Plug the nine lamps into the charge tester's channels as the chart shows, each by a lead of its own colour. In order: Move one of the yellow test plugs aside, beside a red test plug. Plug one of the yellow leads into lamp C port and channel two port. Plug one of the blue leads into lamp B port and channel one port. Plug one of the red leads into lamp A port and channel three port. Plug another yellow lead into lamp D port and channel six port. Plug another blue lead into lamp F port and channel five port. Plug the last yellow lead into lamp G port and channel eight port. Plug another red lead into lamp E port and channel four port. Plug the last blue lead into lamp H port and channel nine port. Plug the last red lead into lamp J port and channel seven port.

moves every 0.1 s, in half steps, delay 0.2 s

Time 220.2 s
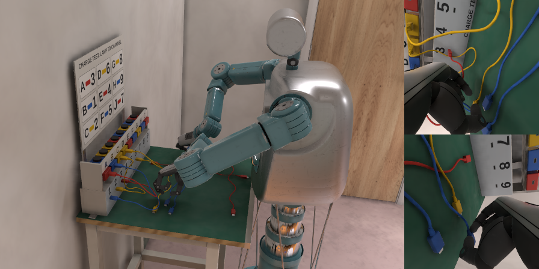C526 R491711638511582557402500518004t518533606i518559608m506545562e526633667 L473709546489582444598500481011t518471607i517435608m506456574e495651499

L502530502500502500500
L500526502
L500520500
L500512500
Rt499508496i502491495m500500501
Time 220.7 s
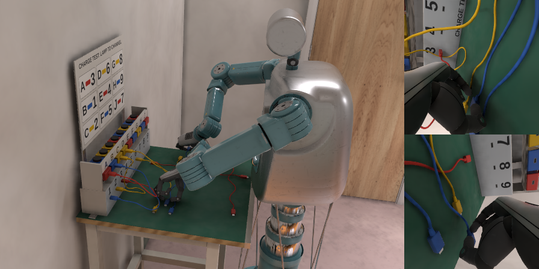C526 R491711638511582557402500518004t518533606i518559608m506545562e526633667 L473716546489582443598500480010t518471607i517435608m506456574e497654499

Lt500499500i500502500
Lt501495498i501506498m500500498
Lt501489495i502511495m500500497
L502506500t502484493i503516492m500500497
Lt502486494m500500497
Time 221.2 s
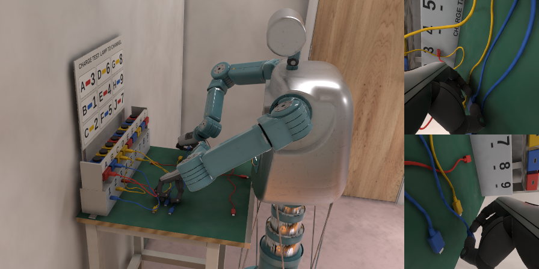C526 R491711638511582557402500518004t516534606i519559608m506545563e526633667 L473717547488582444598500480007t517469605i518437607m506456573e497654499

Lm500500497
Lt502486494i503513494m500500497
Lt502486493i503514493m500500497
Lt502486493i502515493m500500497
hold
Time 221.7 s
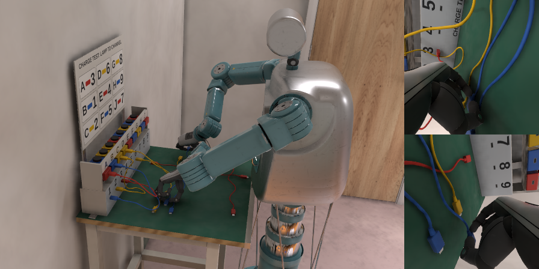C526 R491711638511582557402500518004t516534606i519559608m506545563e526633667 L473717546488582444598501480003t518465605i520439606m506456568e497654499

Lt502485491m500500497
hold
L509516504499504494500t503483490i494511494m500499498
L509512504
L506506499i496513493m500499499
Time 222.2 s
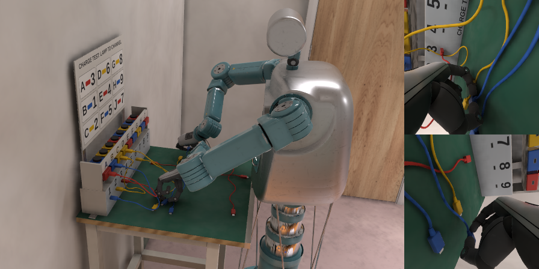C526 R491711638511582557402500518004t516534606i519559608m506545563e526633667 L472716546487582445598503481002t516467607i526443606m506456564e497654499

L499494496t504483490i503516491
L499484496
L500478500
L500472500t503486493i502513493m500500499e490482500
L500478500t502490495i502509495
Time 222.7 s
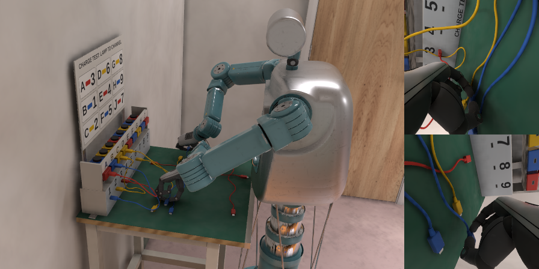C526 R491711638511582557402500518004t516534606i519559608m506545563e526633667 L473715546488582444598500479003t517466606i518440608m506455563e497653498

L500488500t501492496i501508496
hold
hold
hold
R509498496498494500500 L512498500498506500500
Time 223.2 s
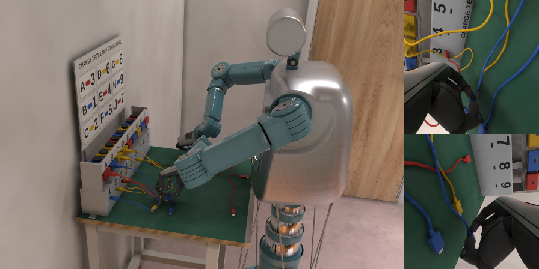C526 R491711638511582557402500518004t516534606i519559608m506545563e526633667 L473711547488582444598500479003t517466607i518440608m506455562e496651498

R521496490498488502500 L524496500498512500500
R528492487500484502500 L534492498500518500500
R532488484500480502500 L540488499500522500500
R533480480498476502500 L543482502500528500500
R534474477498472502500 L542476507500532500500
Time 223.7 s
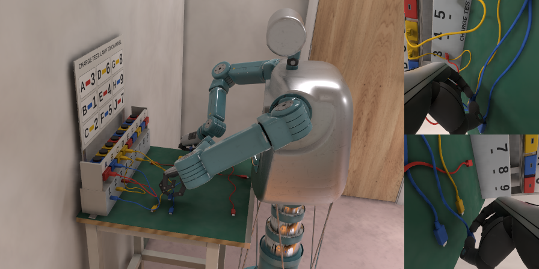C526 R495710636505582557400499509004t516534606i519559609m506545563e528632669 L479710546483582445595500470004t517466607i518440608m506455562e496651496

R532464474500468502500e502474510 L538466509498534502500
R523454469500466502500e498464509 L530458511498536500500
R510444468500464500500e503462516 L521450514500538500500
R497438470500464500500e517468525 L512446520500538500500t501490495i502509495e479454488
R473434474500464500500 L502448524500538500500t501491496i501508496e479450488
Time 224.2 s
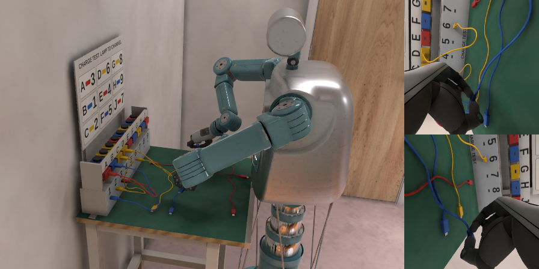C526 R502700629487582555402497481004t516534606i519559609m506545563e529626672 L487701549466581453582501443004t517466607i518440608m506455562e493645492

R453436478500464500500t501509496i502489494 L495450525500538498500e483448483
R449442475500464500500t501511495i502488493 L485456527500538498500i501508496e488450478
R458448471500464500500t501513493i502486491 L475462529500538500500t501490495i502509495e491450473
R470456469500464500500t501515492i502485490 L467470532500538500500t501489494i502511494m500500501e495452472
R478464468500464500500t502516491i502484489 L459478534500538500500t501487493i502512493e497456470
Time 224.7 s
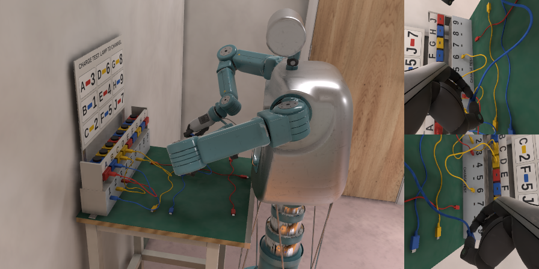C526 R492684622470582548413497450003t516534606i519559609m506545563e532612677 L486688556452581467557500418003t517466607i518440608m506455562e489632488

R480472467498464500500t502517491i499485490 L450482536502538500500t502485492i503514492e499458472
R478480468498464500500t503515492i500486491 L446486536502538500500t502484491i503515491e500460476
R462482470500464500500t504511494i501488492m500500499 L446486536500538500500t503482490i504516490
R446484473500464500500t504507496i502491494 L446488536500540500500
R438484473500462500500t504509495i503489493 L444490537502540498500
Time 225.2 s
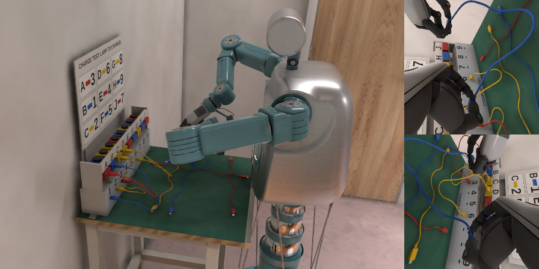C526 R485676613456582536434497425003t513534607i518559609m506545563e534604679 L474683566444581485526500403003t516466607i519441608m506455563e489621482

R436486473500462500500t503511494i503488492 L442492537502538498500t502482489
R436486473498464500500t502513493i502486492m500500501 L443506541502538500500
R434490475498464500500t502515492i501486491 L443526541502538500500
R432500476498464500500t502516491i499485491 L448554538502530500500
R431512476500468500500t504517490 L455572531500520500500
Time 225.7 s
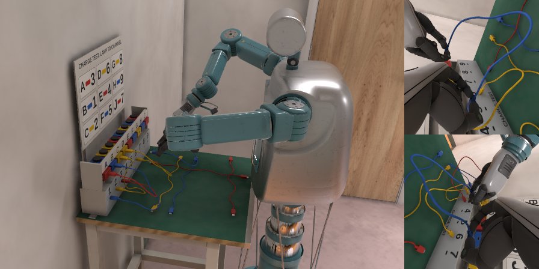C526 R469672605447582520462497408003t516534606i525557608m506545562e531596673 L459683577442582505491500400003t517466607i518441608m506455563e487613486

R439526479500474500500i501484489 L468580524500514500500
R448534483500482500500i503483488 L475572519500510500500
R457532490500488500500 L476556515502506500500
R460522495498492500500t505515491i503484489 L474538513502504500500
R469512500t504511494i502488492m500500499 L477522508500504500500t503486492i503513493m500500499
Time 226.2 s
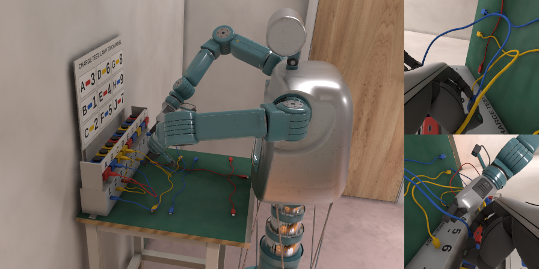C526 R452678599443582507484497401003t514534606i519559609m506545563e521595661 L449700584444582514476500403003t516466607i518441608m506455563e486620498

R478504502t503508496i502491494 L479508506t502490495i502509495
R488500502 Lt502491496i501508496
R496500501 L496500501
hold
hold
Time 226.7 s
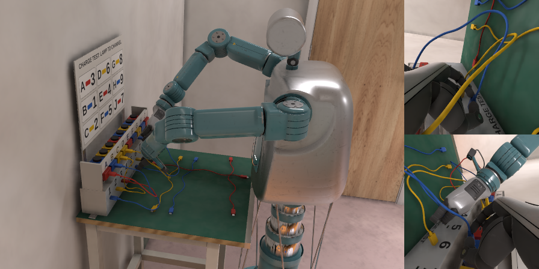C526 R446680599443582504487496401004t516533607i518559609m506545562e518596657 L444704586445582516474501404003t517466607i518441608m506455562e486620504

hold
hold
hold
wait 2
R510504498503498508500
R516504497505496513500
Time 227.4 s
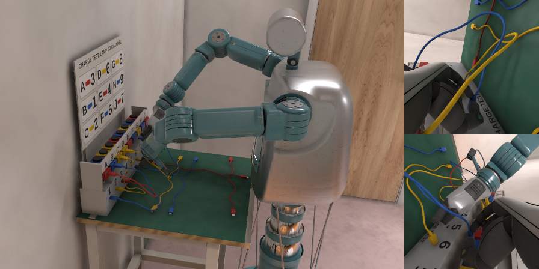C526 R446680599443582504487496401004t516533607i518559609m506545562e518596657 L444704586444582515474501403003t517466607i518441608m506455562e486620504

R512502500504496509500
R500500500
R494500499
R492500501
hold
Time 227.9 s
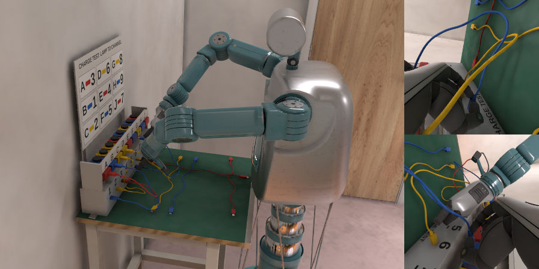C526 R448680599438578505489498401004t516533607i518559609m506545562e520600661 L444704586445582515474501403003t517466607i518441608m506455562e486620504

R498500500
hold
hold
hold
R498500500498502500500 L498500500502502498500
R494500501496504503500 L496498499503502495500
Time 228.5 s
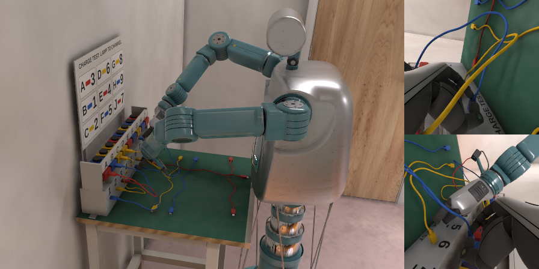C526 R447680599438579505489498401004t516533607i518559609m506545562e520600661 L444704586444582515474501403003t517466607i518441608m506455562e485620504

R492500501 L492496499501502496500
R492500501498502500500 L492498501
R492498501 L492500501
R494500501 L494500501
R494500501 L496500501
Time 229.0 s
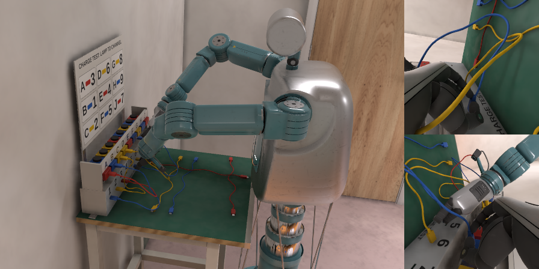C526 R445680599438578505487496401004t516533607i518559609m506545562e520602661 L443704586447583517473502404003t517466607i518441608m506455562e485617507

L496500501
R494500503t501509495i502490494m500500501
Rt501511494i502489493 L494500499
R494500503t501513493i502487492 Lt500489494i502510494
Rt501514493i502486491 Lt500488493i502511493m500500501
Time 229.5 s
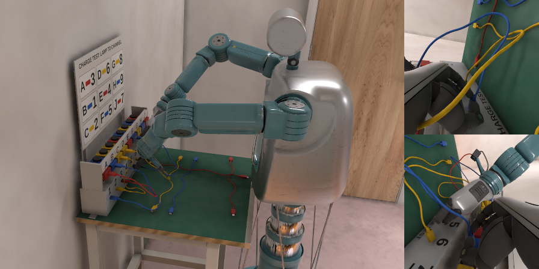C526 R445680599438578505487496401004t517533606i519559609m506545562e519601661 L442704586447583517472502404003t517466607i518441608m506455562e485616508

Rt502516491i504484489 Lt501486492i503513492
Rt502517490i504483488 Lt501484491i503514491
Ri502483489 Lt501483490i503516490
Lt501483490
Ri504483489
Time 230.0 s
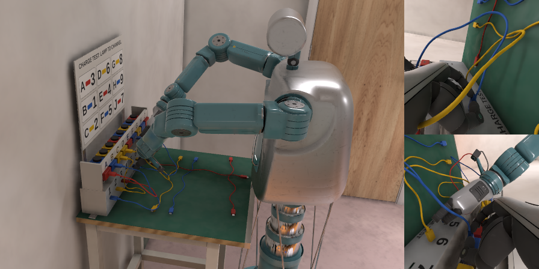C526 R445680599438578505487496401004t516533606i518559608m506545563e519601661 L442704586447583517473502404003t517466606i521441608m506455563e485616508

hold
hold
hold
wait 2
R498500502
R504500501
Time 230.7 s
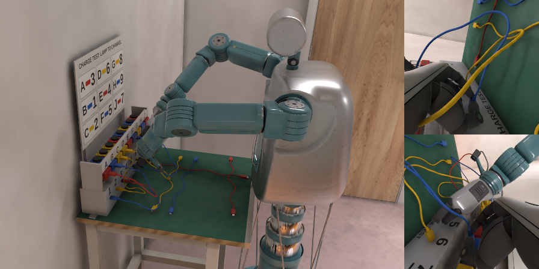C526 R445680599438578505487496401004t516533607i518559609m506545563e519601661 L442704586447583517472502404003t517466607i519441608m506455563e485616508

R510500500
R514500497t501514492i503486491m500500499 L496500501
Rt500509495i502490494
Rt500508496i502491495
R498502500t501508496
